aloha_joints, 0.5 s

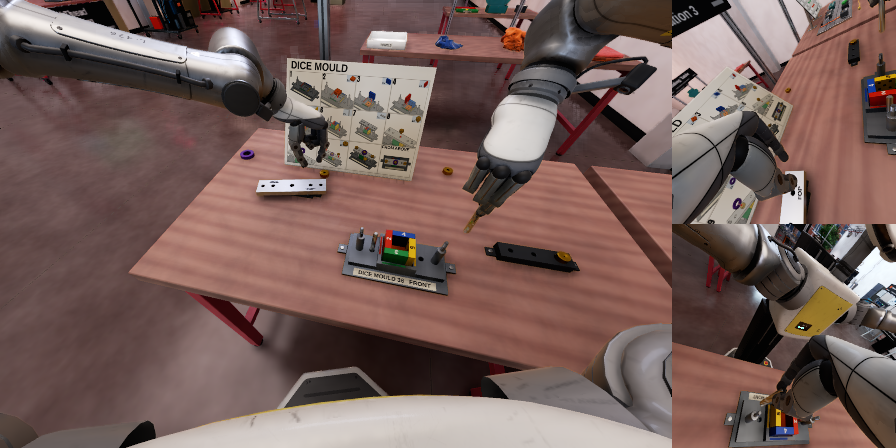R joints 76 90 -43 130 153 -92 -71, 359 -271 212, 0 -2 -100, -76 65 -1, 0, tips 16 38 134, 18 59 136, 7 49 68, -11 47 60. L joints 109 54 -97 114 99 -35 16, 604 1 152, 0 0 -100, -40 91 0, 11, tips 15 -31 135, 16 -70 136, 7 -47 80, -11 -43 71. Torso joints 633. Base. Camera 132 -9 467, 64 -7 -77, -10 -99 0
[1.896, 0.935, -1.691, 1.992, 1.733, -0.610, 0.281, 0.11, 0.015, -0.031, 0.135, 0.016, -0.070, 0.136, 0.007, -0.047, 0.080, -0.011, -0.043, 0.071, 1.321, 1.569, -0.759, 2.272, 2.667, -1.609, -1.244, 0.00, 0.016, 0.038, 0.134, 0.018, 0.059, 0.136, 0.007, 0.049, 0.068, -0.011, 0.047, 0.060, 0.633, 0.000, 0.000, 0.000]

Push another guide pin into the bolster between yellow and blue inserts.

[1.897, 0.936, -1.691, 1.994, 1.731, -0.609, 0.283, 0.10, 0.015, -0.031, 0.135, 0.016, -0.070, 0.136, 0.007, -0.046, 0.080, -0.011, -0.043, 0.071, 1.211, 1.446, -0.826, 2.403, 2.467, -1.414, -1.183, 0.00, 0.017, 0.049, 0.131, 0.020, 0.047, 0.132, 0.007, 0.048, 0.068, -0.011, 0.046, 0.060, 0.633, 0.000, 0.000, 0.000]
